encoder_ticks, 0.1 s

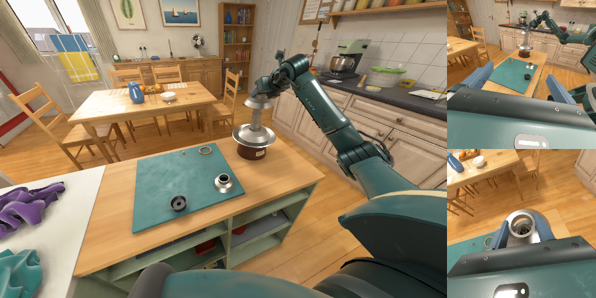R joints 59 49 -26 89 -137 77 21, 643 -408 309, 81 -9 -58, -10 -99 1, 51. L joints 2 56 43 107 -49 88 -53, 362 362 357, 39 -90 -17, -91 -37 -17, 110. Torso joints 372. Base. Head -22 38. Camera 110 -32 513, 73 -29 -62, -37 -93 0
2725,2607,1753,3065,488,2922,2286,51,2071,2681,2532,3260,1496,3052,1450,110,372,0,0,2048,1802,2481

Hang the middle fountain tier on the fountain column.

2700,2613,1755,3076,484,2906,2295,41,2070,2681,2532,3260,1496,3053,1450,110,372,0,0,2048,1803,2481
